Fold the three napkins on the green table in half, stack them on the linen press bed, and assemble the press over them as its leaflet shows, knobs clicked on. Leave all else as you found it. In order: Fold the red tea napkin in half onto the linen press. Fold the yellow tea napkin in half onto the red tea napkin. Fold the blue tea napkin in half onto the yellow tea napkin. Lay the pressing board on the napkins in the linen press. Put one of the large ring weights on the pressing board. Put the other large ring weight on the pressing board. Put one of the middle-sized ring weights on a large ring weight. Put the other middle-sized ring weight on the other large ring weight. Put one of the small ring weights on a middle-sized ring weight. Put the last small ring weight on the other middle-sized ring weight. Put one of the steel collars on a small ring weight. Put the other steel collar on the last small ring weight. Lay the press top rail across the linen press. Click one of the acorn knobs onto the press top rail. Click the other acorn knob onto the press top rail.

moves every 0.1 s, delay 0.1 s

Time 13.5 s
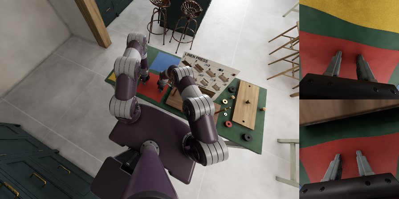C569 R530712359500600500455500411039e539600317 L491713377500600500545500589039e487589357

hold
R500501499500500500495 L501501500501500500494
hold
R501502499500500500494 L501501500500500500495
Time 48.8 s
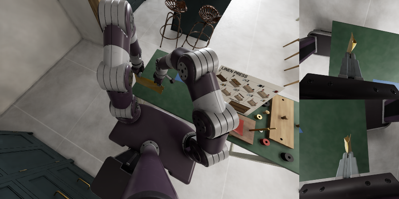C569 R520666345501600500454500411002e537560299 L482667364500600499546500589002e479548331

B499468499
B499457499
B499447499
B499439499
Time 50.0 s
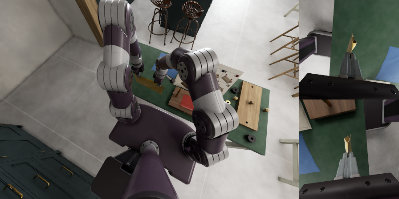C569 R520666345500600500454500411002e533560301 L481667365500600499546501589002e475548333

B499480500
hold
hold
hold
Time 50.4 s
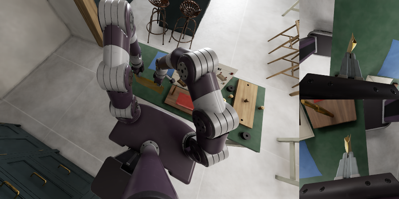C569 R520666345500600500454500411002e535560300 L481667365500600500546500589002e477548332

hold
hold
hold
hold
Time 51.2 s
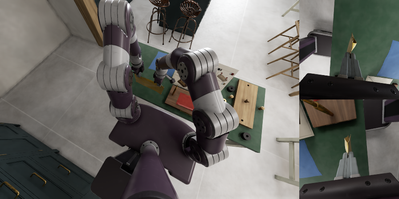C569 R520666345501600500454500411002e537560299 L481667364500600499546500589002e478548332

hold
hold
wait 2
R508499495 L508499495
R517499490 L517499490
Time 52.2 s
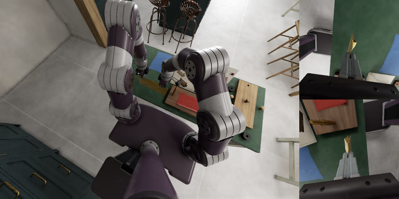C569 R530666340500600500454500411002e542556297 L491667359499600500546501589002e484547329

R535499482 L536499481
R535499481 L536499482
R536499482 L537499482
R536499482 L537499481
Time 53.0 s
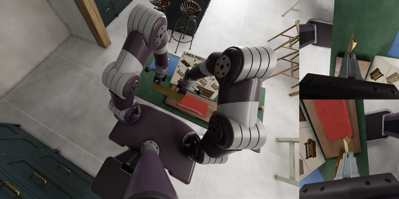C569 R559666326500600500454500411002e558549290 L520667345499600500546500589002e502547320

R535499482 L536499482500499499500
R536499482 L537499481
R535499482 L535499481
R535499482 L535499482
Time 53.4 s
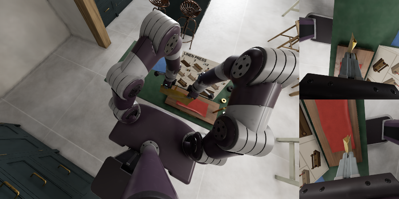C569 R574666319499600501455500411002e567548287 L535667338499600500545500589002e510548316

R535499483 L536498482
R536499483 L536499482
R536499483 L536499482
R535499483 L536499483
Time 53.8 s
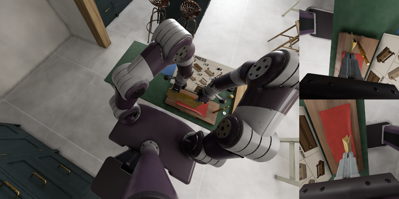C569 R589666312499600501455500411002e576547283 L550667331499600500545500589002e518551311

R535499486 L536499485
R536499491 L536500490500500499500
R534501505502500498500 L534500505503500498500
R532502519505500497500 L531501519505500497500
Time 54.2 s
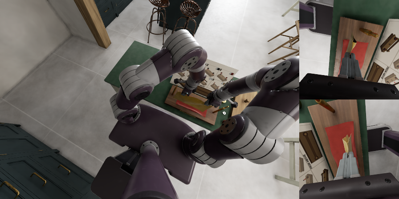C569 R604666307499600501455500411002e584548279 L564667325499600500545500589002e525555307

R527502530506500496500 L527502529506500496500
R522502534506500496500 L522503534507500496500
R520502536507500496500 L520502536507500495500
R519502534507500496500 L519502534507500496500
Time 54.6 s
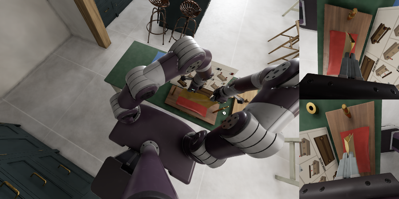C569 R615667317503600507455508411002e589552282 L576668335503600508545492589002e530561310

R515501528506500497500 L516501528506500497500
R510501519504500498500 L511500519504500498500
R504503509 L504502508502500498500
R499505500501500499500 L498506500
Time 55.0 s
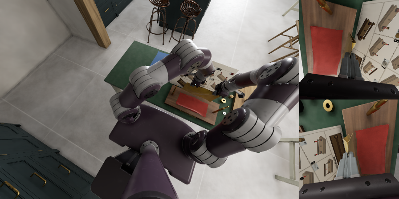C569 R622669328507599515456516412002e592556286 L583669346507599515544484588002e532566314

R495509493 L495509494
R494511491 L494512491
R494512490 L494513490
R493512488 L493512489
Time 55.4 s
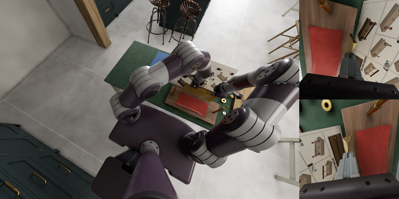C569 R622672326508599515456517412002e593558287 L583673345508599515544483588002e533568314

R493511487 L493510488
R492509486 L492509487
R492508486 L491509486
R492508486 L492509486
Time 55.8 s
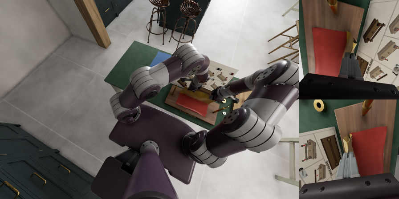C569 R619677322508599515456517412002e593560286 L580678340508599515544483588002e534569312

R492508487 L493509486
R492509487 L492510487
R492510487 L493509487
R493510487 L492510487
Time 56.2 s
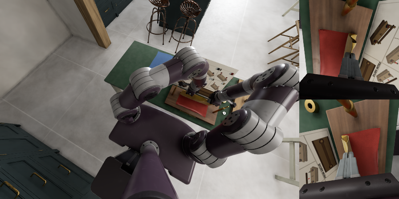C569 R616681316508599515456517412002e593561285 L577682335508599515544483588002e534570310

R492511487 L493511487
R493511487 L492511488
R493511488 L493511488
R493511488 L493511489
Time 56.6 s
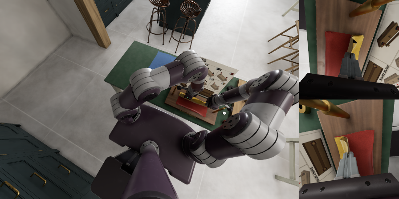C569 R614686311507599515456517412002e593565283 L575687330508599515544483588002e535571308

R493511489 L493512489
R494512489 L493513489
R494512489 L494513489
R493512489 L494513490
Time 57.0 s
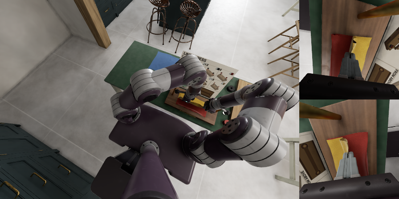C569 R612692307507599515456517412002e591570279 L572692325508599515544483588002e537574306

R494512490 L495512490
R494513490 L494513490
R494513491 L494514491
R495513491 L495513492
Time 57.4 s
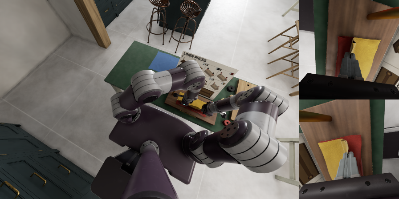C569 R610698303507599515456517412002e589576276 L570698321507599515544483588002e538578304

R496510493 L496510493
R497507495 L497507495
R497503498
hold
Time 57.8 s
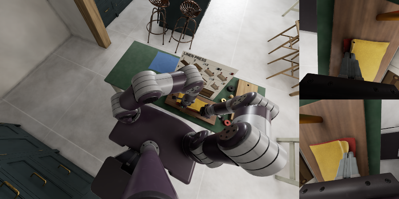C569 R608702300508599515456517412002e587581273 L569703319507599515544483588002e538582302

L499499500501500500500
hold
hold
hold
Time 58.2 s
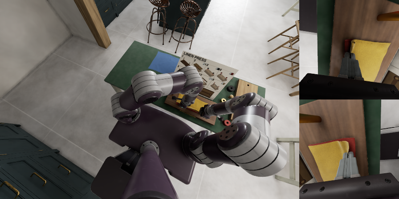C569 R608703300507599515456517412002e587581273 L569704318507598516544483588002e538583302

hold
L498499500
hold
L498499500
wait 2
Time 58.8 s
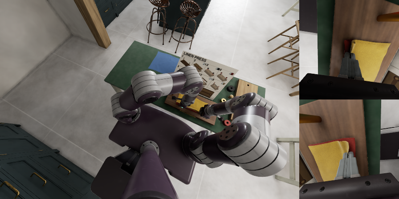C569 R608703300508599515456517412002e587581273 L569703319507598516544483588002e538583302

R498499499 L498500499
R497499498 L497500497
R497499497
R497499496500500500521 L498499497500500500521
L498499498
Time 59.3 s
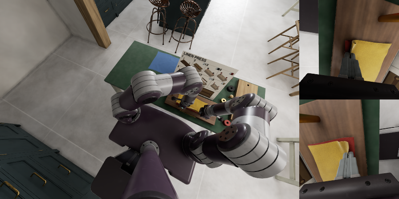C569 R608703299508599515456517412002e586581273 L568704318507598516544482588005e537583301

hold
hold
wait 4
R499497499500500500505 L499497499500500499505
R498488499 L498488498
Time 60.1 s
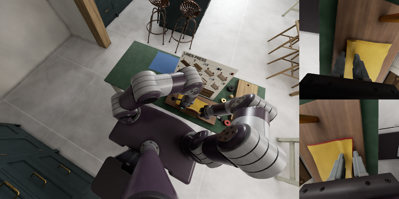C569 R607703299507599515456517412023e586581272 L568704318507598516544483588023e537583301

R497477498500500500508 L497477497500500500511
R496464498 L496465497
R496456498500500500504 L495457498500500500504
R495452501498500501500 L494452500497500501500
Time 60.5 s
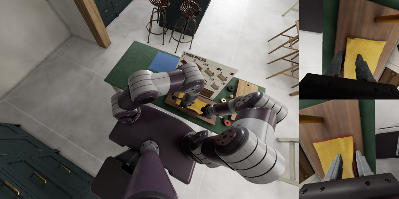C569 R607694298507599516456517412036e585573271 L567695317508598516544482588036e535575300

R493452504495500503500 L493452503495500503500
R492454508493500504500 L493454507493500504500
R492455510492500504504 L493454509492500504504
R489456511492500503500 L490455511492500504500
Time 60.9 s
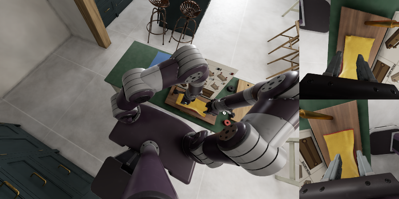C569 R605674300505599511455512411040e586552276 L565676318505599511545488589040e529558302

R484458513492500503500 L485457514493500504500
R476465519 L478465518495500502500
R470475525497500502500 L473475524497500501500
R465486529 L470486527
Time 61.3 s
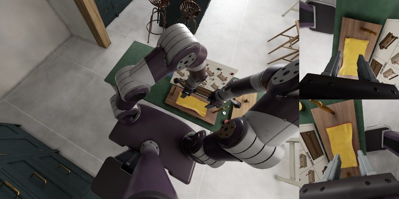C569 R599657306501600502455502411044e578541275 L560659324502600501545498589044e518548305

R463493531 L469493529
R461496531 L467496529
R460496530 L467496529
R460496529 L466496528501500501500
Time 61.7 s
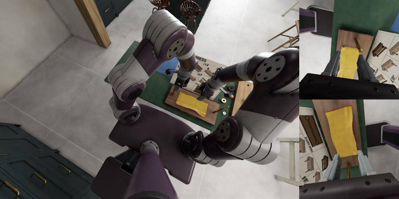C569 R584653318501600500455500411044e570541279 L548655335501600499545500589044e510544310

R462496529 L467496527
R469498523 L474497523
R478498516 L482498516
R489499508 L490499508
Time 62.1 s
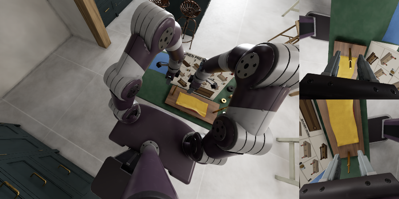C569 R570652329501600500455500411044e563543284 L536654346501600499545500589044e504543314

R496499503
hold
hold
hold
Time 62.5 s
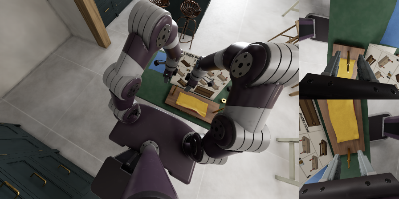C569 R567652332500600500455500411044e562543285 L533653348501600500545500589044e502543315

hold
R500500499 L500499499
L501499499
hold
hold
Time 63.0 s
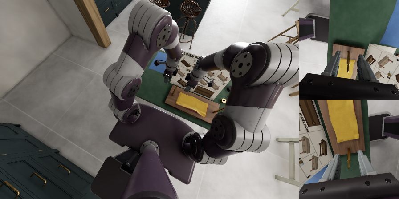C569 R567652331500600500455500411044e562543285 L533653348500600500545500589044e502543315

hold
B502502500
B506508500
B513517500
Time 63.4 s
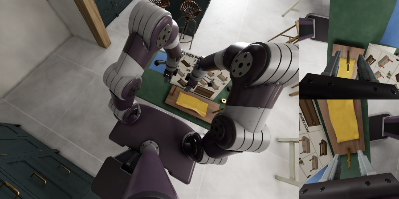C569 R567652332500600500455500411044e562543286 L533653348500600500545500589044e502543316

B521526500
R497500503 B528535500
B533542501
B537547501
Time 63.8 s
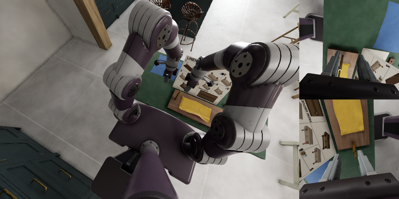C569 R567652332500600500455500411044e562543284 L533653349500600500545500589044e503543314

B541552500
B542554500
B542554501
B542553501
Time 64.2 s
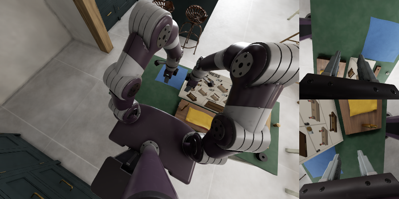C569 R567652331500600500455500411044e563543282 L534654348500600500545500589044e504543312

B539550500
B536545500
B532541500
B526533500
